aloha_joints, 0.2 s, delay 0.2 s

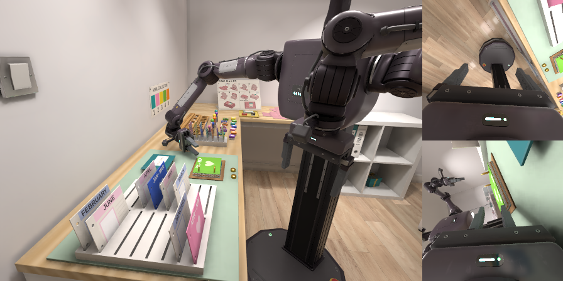R joints 70 75 -128 65 -37 96 -83, 311 -408 61, -1 99 -17, -18 -17 -97, 36. L joints 121 45 -115 117 -76 28 159, 398 161 222, -15 -10 -98, -1 -99 10, 110. Torso joints 718. Base. Camera 839 348 465, -59 -72 -36, -78 63 3
[2.120, 0.784, -2.013, 2.039, -1.319, 0.496, 2.772, 1.00, 1.219, 1.308, -2.233, 1.142, -0.640, 1.668, -1.446, 0.33, 0.718, 0.000, 0.000, 0.000]

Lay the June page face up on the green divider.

[2.120, 0.785, -2.014, 2.040, -1.319, 0.495, 2.772, 1.00, 1.246, 1.310, -2.247, 1.149, -0.635, 1.656, -1.443, 0.33, 0.718, 0.000, 0.000, 0.000]
